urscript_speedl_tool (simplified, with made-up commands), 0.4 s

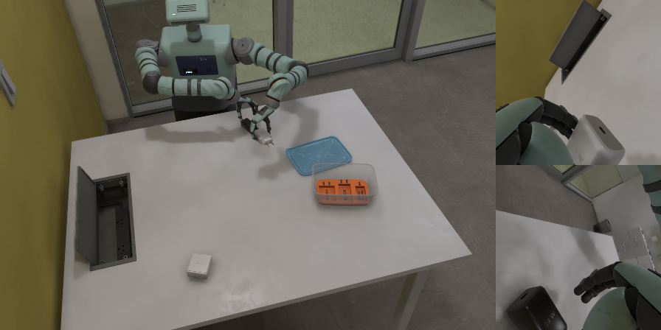R -64 1247 1601, 19 95 -25, 80 0 60, 60, tips 13 3 105, 17 75 105, 3 75 105. L -7 1149 1355, 8 96 -25, 83 7 55, 50, tips 13 -7 105, 17 -69 105, 3 -69 105. Base. Camera 1316, -4 69 72, 100 5 0

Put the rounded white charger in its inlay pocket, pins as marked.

right: speedl(in_tool([0.005, -0.003, 0.000, 0.00, 0.00, 0.00]), a=5)
right: rq_move(68)
right: set_thumb([0.000, 0.000, 0.000])
right: set_index([0.000, 0.000, 0.000])
right: set_middle([0.000, 0.000, 0.000])
left: speedl(in_tool([0.003, -0.003, 0.000, 0.00, 0.00, 0.00]), a=5)
left: rq_move(143)
left: set_thumb([0.000, 0.000, 0.000])
left: set_index([0.000, 0.000, 0.000])
left: set_middle([0.000, 0.000, 0.000])
set_base([0.000, 0.000, 0.000])
